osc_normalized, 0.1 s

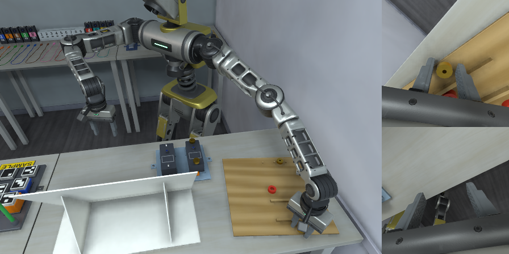R 440 -20 132, 0 0 -100, 55 -84 0, 68. L 272 735 23, 0 0 -100, -18 -98 0, 35. Base. Camera 790 744 772, -58 -51 -63, -65 76 -2

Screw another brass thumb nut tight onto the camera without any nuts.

[0.000, 0.000, 0.000, 0.000, 0.000, 0.000, -0.23, 0.000, 0.000, 0.000, 0.000, 0.000, 0.000, 0.80, 0.000, 0.000, 0.000]
